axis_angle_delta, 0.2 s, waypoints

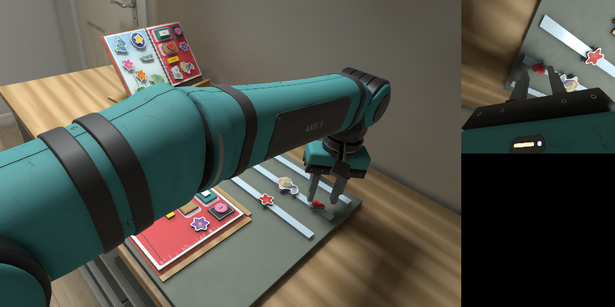R 852 -53 55, 0 0 -100, -62 79 0, 38. Camera 345 -199 492, 64 50 -59, 66 -74 9

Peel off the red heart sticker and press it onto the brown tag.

position: -0.1 0.0 -0.9; rotation: 0.46 -0.50 0.73 0.7
